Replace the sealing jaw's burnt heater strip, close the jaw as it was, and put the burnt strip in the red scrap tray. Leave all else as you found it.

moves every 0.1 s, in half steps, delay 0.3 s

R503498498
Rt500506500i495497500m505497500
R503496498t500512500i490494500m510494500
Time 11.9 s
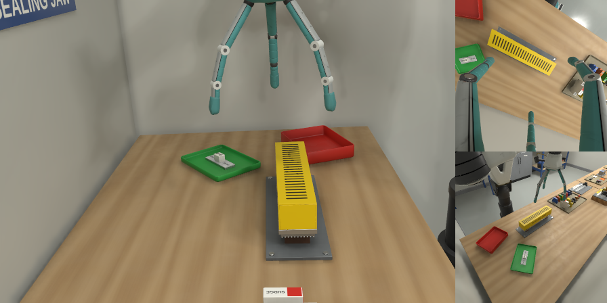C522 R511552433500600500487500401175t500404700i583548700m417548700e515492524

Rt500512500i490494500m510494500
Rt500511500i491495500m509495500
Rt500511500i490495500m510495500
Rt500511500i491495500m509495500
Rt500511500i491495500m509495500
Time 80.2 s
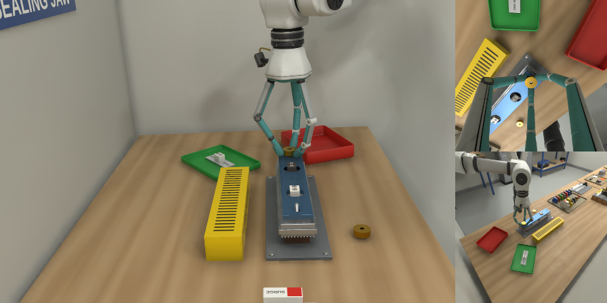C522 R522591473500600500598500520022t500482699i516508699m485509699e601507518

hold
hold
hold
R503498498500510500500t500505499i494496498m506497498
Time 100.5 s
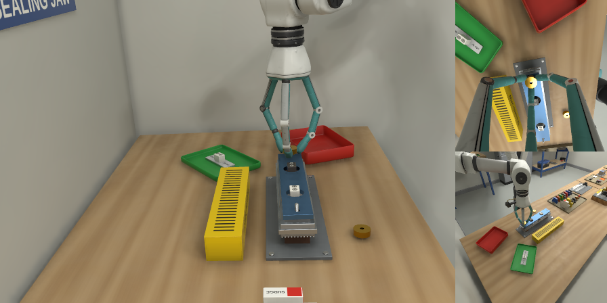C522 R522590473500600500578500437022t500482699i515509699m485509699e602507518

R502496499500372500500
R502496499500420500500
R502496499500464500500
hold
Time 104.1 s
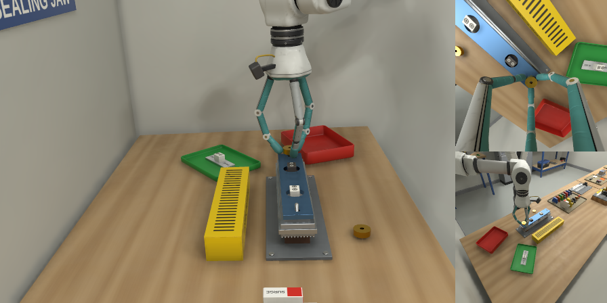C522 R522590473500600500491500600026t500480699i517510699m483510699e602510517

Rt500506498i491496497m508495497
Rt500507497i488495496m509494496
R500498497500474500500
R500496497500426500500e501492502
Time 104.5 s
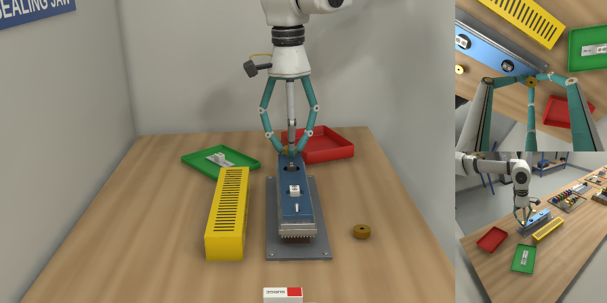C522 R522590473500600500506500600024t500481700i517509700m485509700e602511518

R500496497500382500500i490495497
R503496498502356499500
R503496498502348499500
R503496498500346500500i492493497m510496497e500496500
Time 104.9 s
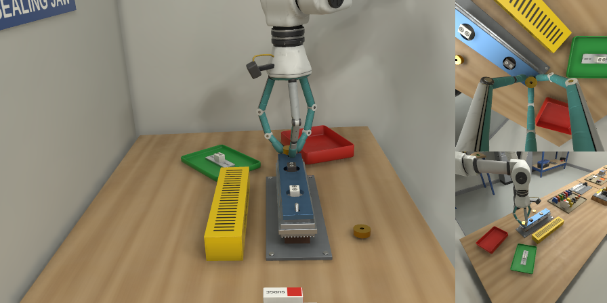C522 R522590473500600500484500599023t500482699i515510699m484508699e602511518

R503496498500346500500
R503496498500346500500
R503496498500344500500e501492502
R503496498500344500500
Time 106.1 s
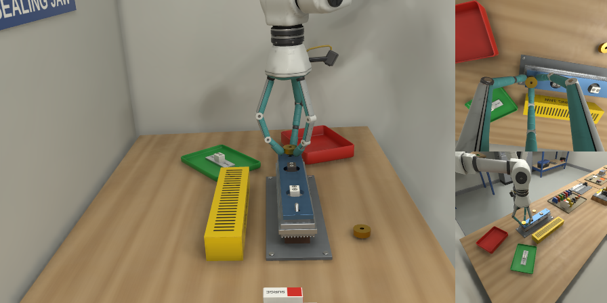C522 R522589473500600500467500406022t500482698i515509699m485509699e602508518

R502496499502346499500
R502496499500344500500i487492495
R502496499500346500500e501492502
R503496498500346500500
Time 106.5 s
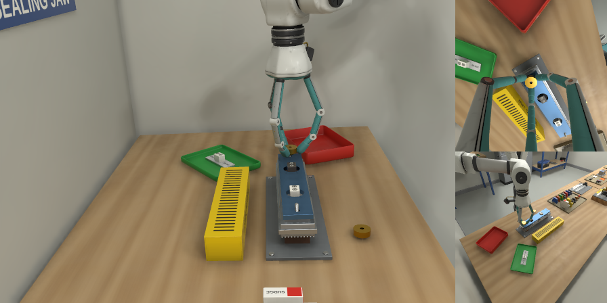C522 R522590473500600500553500415022t500482699i515508699m485509699e602507518

R503496498501346502500
R502496499500344500500
R502494499500372500500
R502488499500420500500
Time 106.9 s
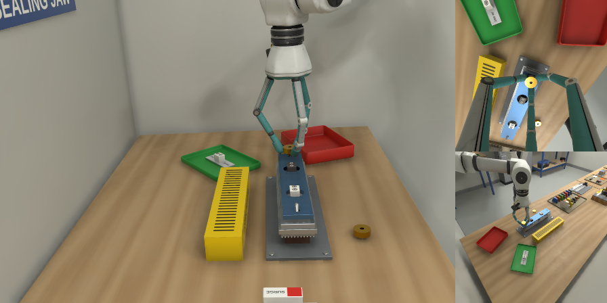C522 R522589473500600500599500487022t500482699i515508699m485509699e601506518

R500480497500464500500
R502472496
R502472496
R503478498
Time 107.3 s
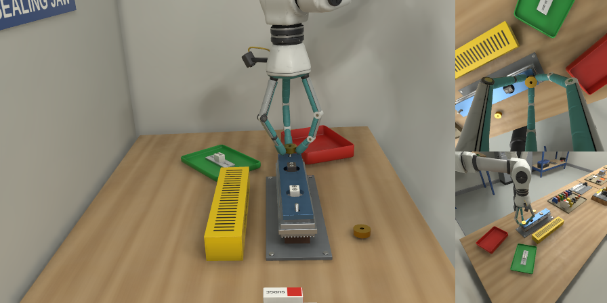C522 R522589473500600500586500551022t500482699i516508699m486509699e601506518

R502486499t500510497i486493495m513492495
Re504494502
hold
R502496496
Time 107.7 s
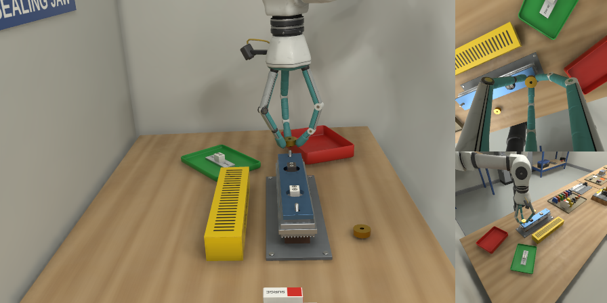C522 R522585473500600500584500554022t500482699i516508699m486509699e602505518

hold
Rt500506498i491495497m509495497
R505496496
R515490494501502502500
R532484489501506502500
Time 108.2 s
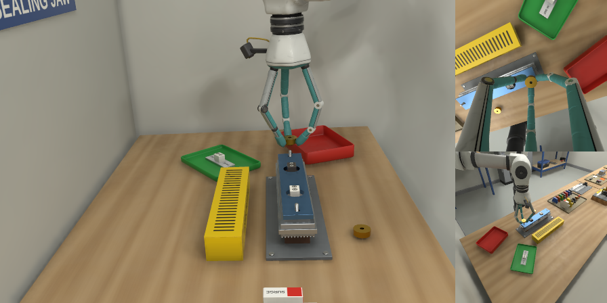C522 R522585473500600500585500553022t500482699i515509699m485508699e602504518

R557486482500512500500
R575494476500516500500
R576506475500516500500
R568518477500514500500
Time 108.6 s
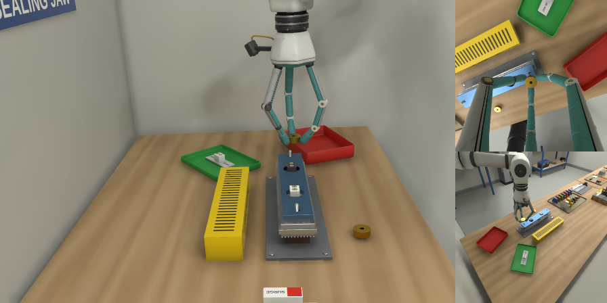C522 R525583472500600500585500552022t500482699i515509699m485508699e603504518

R560542480499516498500
R557566482499518498500
R557586482499520498500
R552590483500520500500e526522505
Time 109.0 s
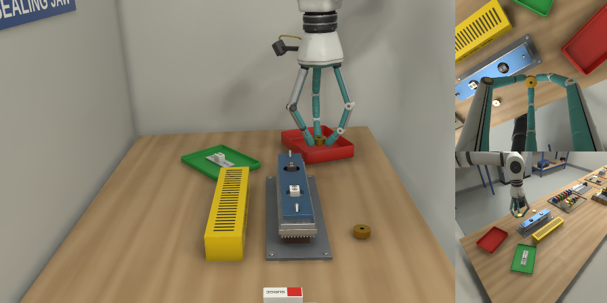C522 R537585469499600500590500544022t500482699i515509699m485508699e610504521

R539582486500518500500e518516504
R523564490500514500500e508514501
R511544494
R505526496501504502500t500505499i493496498m507496498
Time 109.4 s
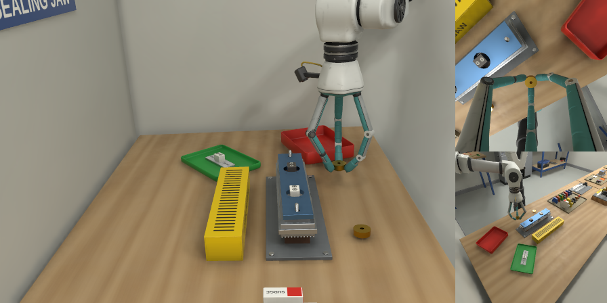C522 R546599466500600500594500534022t500482699i515509699m485508699e615508522

R502512496t500502499i498499499m502499499
Rt500499500i501500500m499500500
R502500499500500500500t500499500i501501500m499501500
R502498499t500498500i501501500m498501500
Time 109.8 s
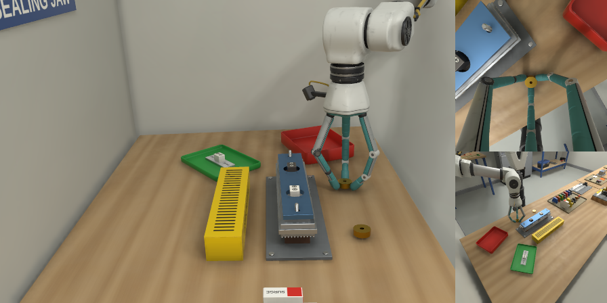C522 R547607466500600500596500529023t500481699i516509699m485509699e615510522

Rt500498500i502501500m498501500
Rt500496500i504502500m496502500
Rt500498500i504502500m496502500
Ri504502500
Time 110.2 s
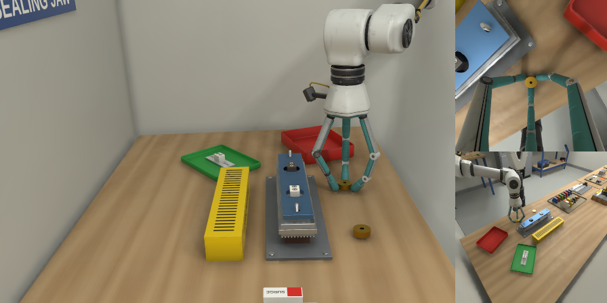C522 R547607466500600500596500529026t500480699i517510699m484509699e615511522

Ri501501500m499501500
hold
Ri499500500
hold
hold
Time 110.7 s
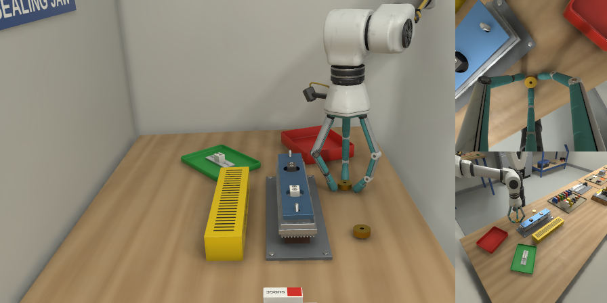C522 R547607466500600500596500529034t500477699i521512699m480512699e615511522

R500492497t500494500i505503500m494503500
R500480497t500488500i510506500m488507500
R500456497t500483500i514508500m485509500
R502432496t500485500i513508500m487508500
R498412494500506500500
R492404489500512500500m497502500
R479412478500520500500
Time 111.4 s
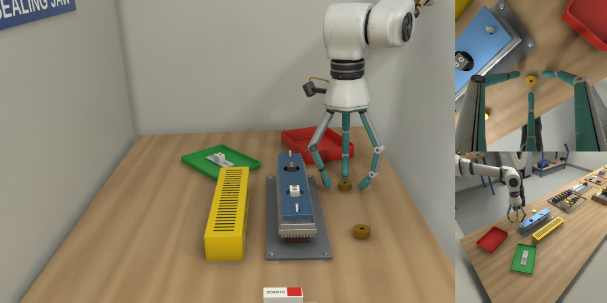C522 R547603466500600500596500529063t500462699i532519699m467519699e616510522

R461428464500522500500
R436446445500528500500
R417462430500530500500e399492466
R406476421502534499500
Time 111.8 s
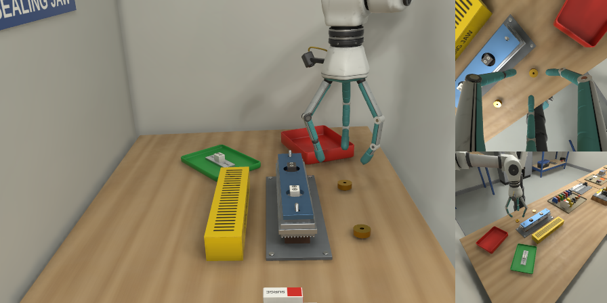C522 R545589464499600500598501522075t500456699i538522699m462522699e616506523

R407488420502534499500
R422502433500528500500
R444514449498520501500
R468518471498512501500
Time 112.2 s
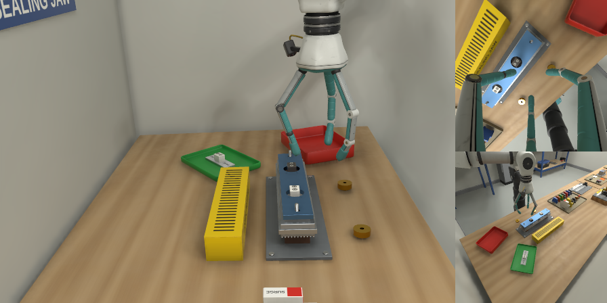C522 R532583453500600500600500504075t500456699i538522699m462522699e600505517

R488518487
R498512494
R500508497
hold
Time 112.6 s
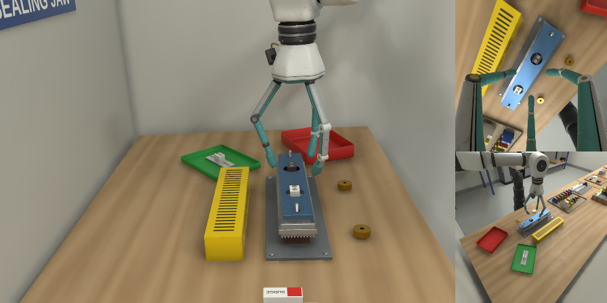C522 R522585445500600500600500492075t500456699i538522699m462522699e587506510

hold
R503500498
R503498498
hold
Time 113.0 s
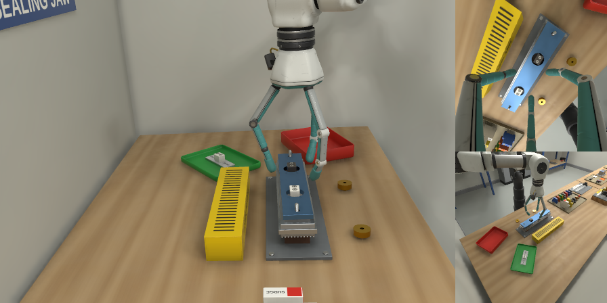C522 R522587445500600500600500492075t500456699i538522699m462522699e587507509

hold
R502508496
R502520496
R502532496
R502534496
R502528499
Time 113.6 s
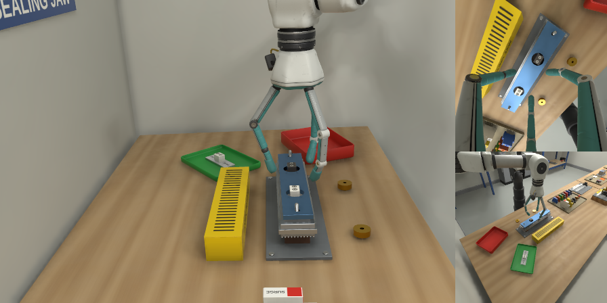C522 R522588445500600500600500492075t500456699i538522699m462522699e587508509

R502518499
R502508499
hold
hold
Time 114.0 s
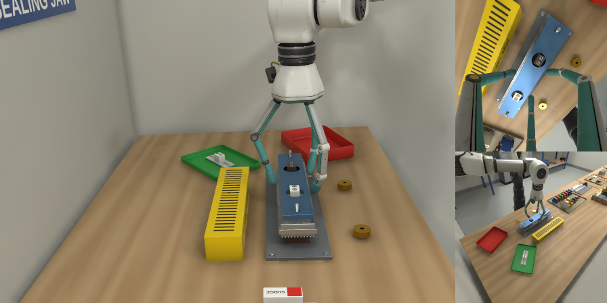C522 R522593444500600500600500492075t500456699i538522699m462522699e586510509

Rt500503500i498498500m502499500
Rt500508500i493496500m507496500
Rt500502500i498498500m503498500
Rt500506500i492495499m508495499
Rt500503500i497498500m502498500
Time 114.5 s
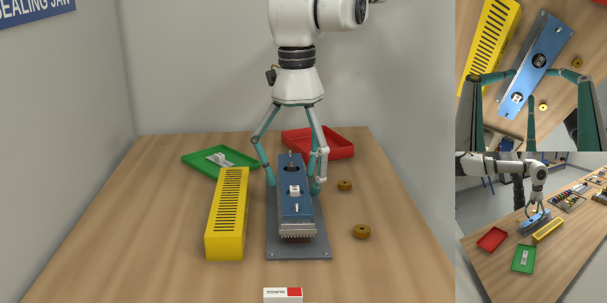C522 R522594444500600500600500492073t500457699i537521699m463522699e587511509

Rt500504500i496498500m504498500
Ri498498500m503498500
Rt500507499i493495499m508494499
Rt500512498i488492497m512491497
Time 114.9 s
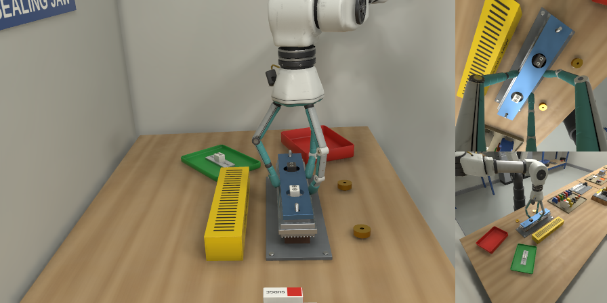C522 R522594444500600500600500492061t500462699i531518699m469519699e587511509

Ri489492497
Rt500515498i491491498m509491498
R502492496i495490498m506490498
R502486496t500513498i496490499m505490499
R502474496t500512498i498490499m502490499
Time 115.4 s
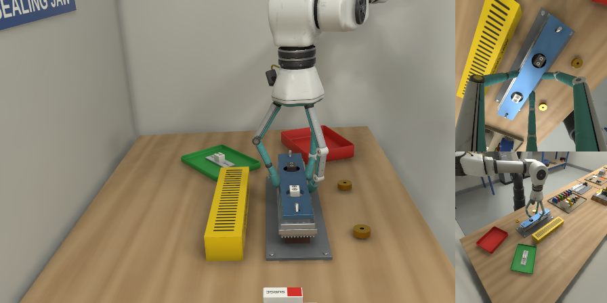C522 R522594444500600500600500492051t500463699i524517698m476517698e587511509

R500464497t500510498i501492499m499492499
R500460497t500508499i502494500m497494500
R500462497t500508499i503496500m497495500
R500470497t500510498i501493499m499493499
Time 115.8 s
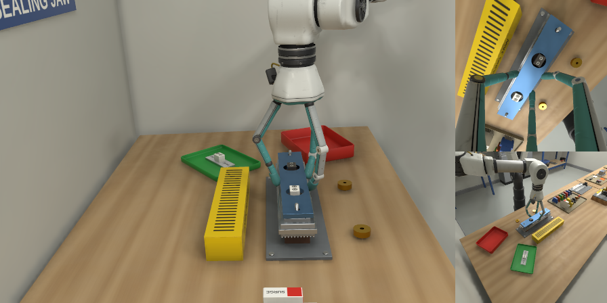C522 R522593444500600500600500492051t500463700i524516699m476517699e587510509

Rt500512498i499492499m501492499
R503490498t500515497i497490498m503491498
Ri496489498m504490498
hold
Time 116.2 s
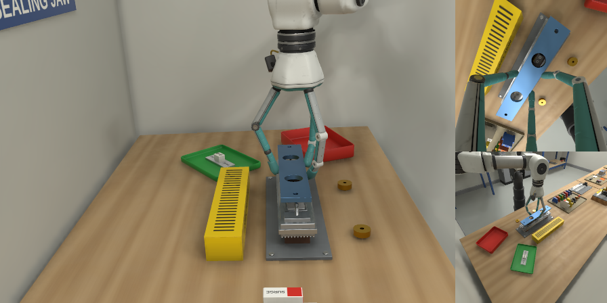C522 R522587444500600499600500492053t500462700i526517699m474516699e587508509

Rm503490498
Ri497489498m502490498
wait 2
R510486497
R522476496e512482509
R545474496e525482516
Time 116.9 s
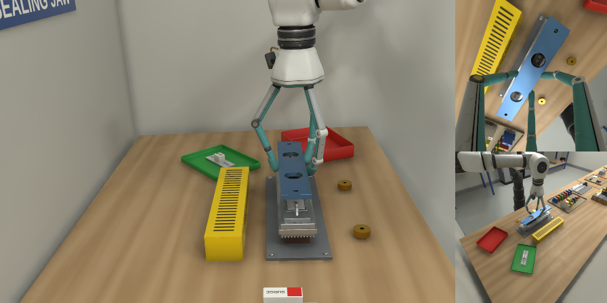C522 R522586444500600500600500492052t500462699i526515698m475516698e587508509

R566484495
R579504496
R584520495
R579542496
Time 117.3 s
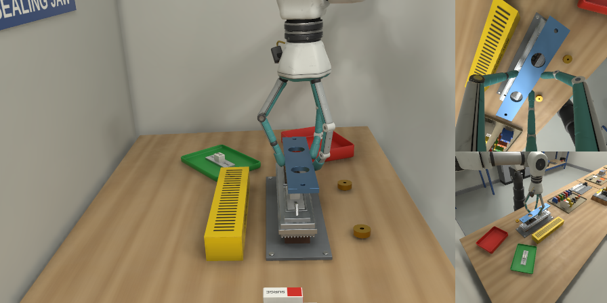C522 R526584444500600500600500492052t500462699i526515698m475515698e588506511

R574558495502498499500i490493497m510493497
R564572495
R554576495
R539568496t500513498i495492499m505491499
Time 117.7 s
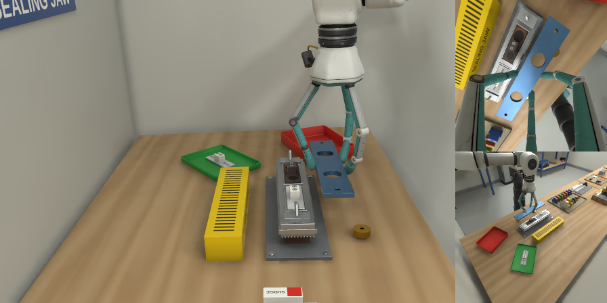C522 R539588444500600500600500492052t500462699i525515698m475516698e596507515

R525554496t500511499i500493500m500492500
R513536498t500509499i503495500m497493500
R506522498t500506499i503496500m497496500
R503510498t500502500i500499500m500499500
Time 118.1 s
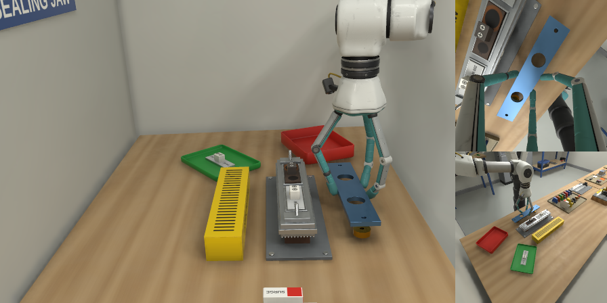C522 R548600444500600500600500493048t500463699i521516698m479517698e600513516

R502504499t500500499i499500500m501501500
Rt500499500i500501500m500501500
Rt500499500i501501500m499501500
Rt500498500i503501500m498501500
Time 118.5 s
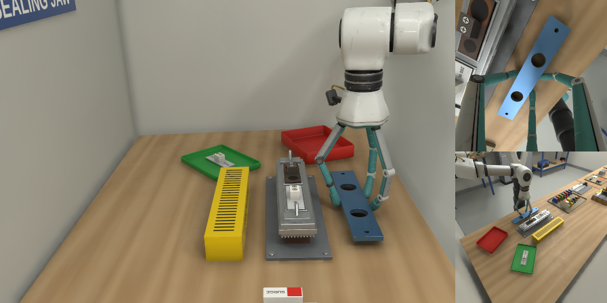C522 R549605444500600500600500493051t500461700i522517698m477517699e601515516

Rt500495500i507503500m493503500
Rt500492500i513505501m487505501
Rt500495500i512504501m488503501
Rt500499500m492502501
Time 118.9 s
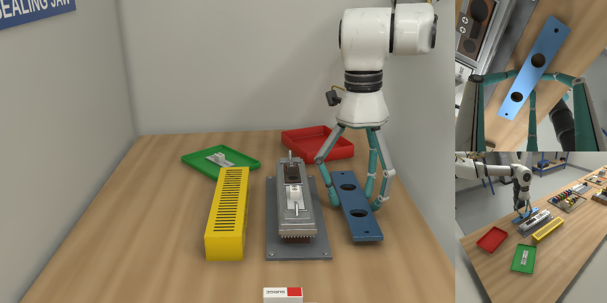C522 R549605444500600500600500493055t500459700i524518698m476519699e601515516

Rt500503500i504500500m496500500
hold
hold
hold
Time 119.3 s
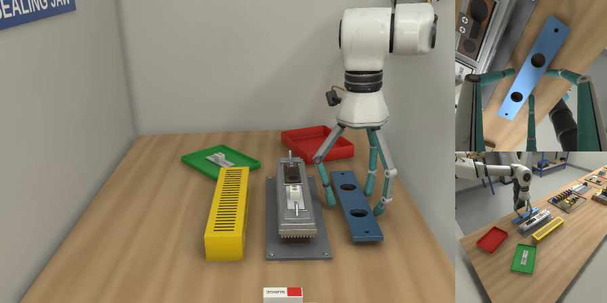C522 R549605444500600500600500493075t500453700i537523699m463523700e601515516

R500492497
R500484497t500503500i498499500m502498500
R500464497t500508500i493496500m507496500
R500444497t500512500i490494500m510494500
R497426500t500512500i490494500m510494500e510464510
R490418503t500512500i490494500m510494500e506458508
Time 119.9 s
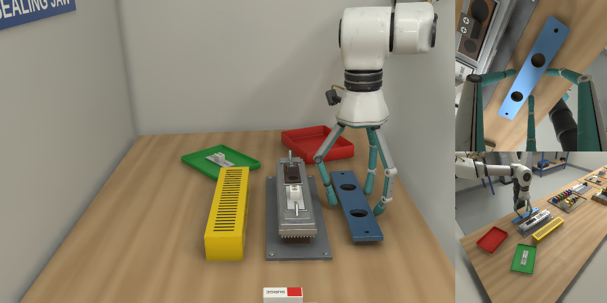C522 R549605444500600500600500493075t500456700i538522699m462522700e601515516

R471420512t500503499i497498499m504498499
R450428523500502500500t500507498i491495498m509495498
R426442535t500502500i497498500m503498500
R408454544t500502500i498499500m503498500
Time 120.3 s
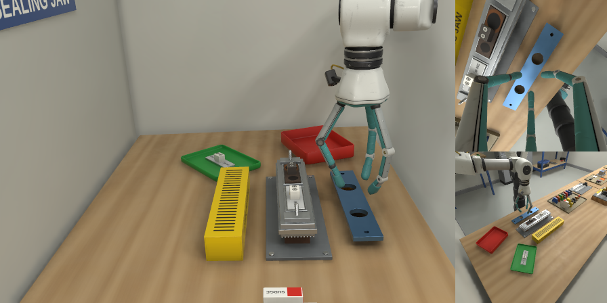C522 R548594444500600500600500493046t500471700i526515699m474515700e601510517

R400468547t500506499i494496499m507496498
R402478546t500501500i500500501m501500500
R420494537t500504499i495497499m505497499
R442506526t500496502i504502502m495503502
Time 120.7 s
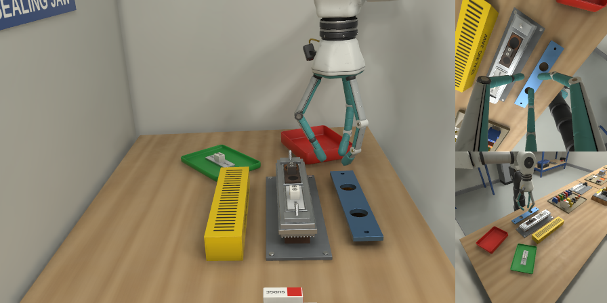C522 R537584449500600500600500492035t500476699i521512699m479512699e599506516

R468514514t500497501i503502501e492502496
R486516505
R498512501
hold
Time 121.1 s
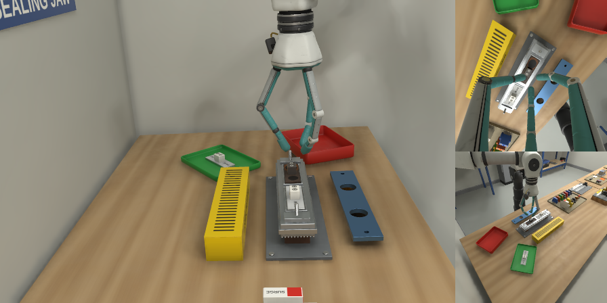C522 R523582456501600500600499492027t500479698i517510698m483510698e593505514

R503504498
hold
hold
hold
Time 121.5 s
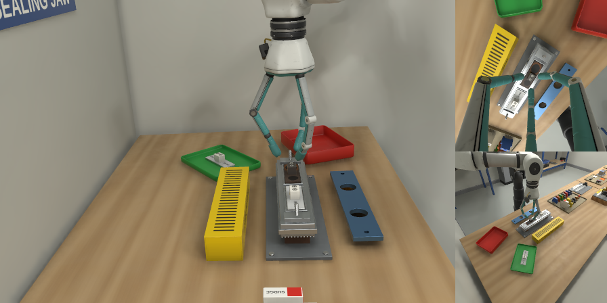C522 R521585457500600500600500492036t500476699i521512700m479512699e593506513

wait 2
R502510496
R502524496
R502534499
R502534499
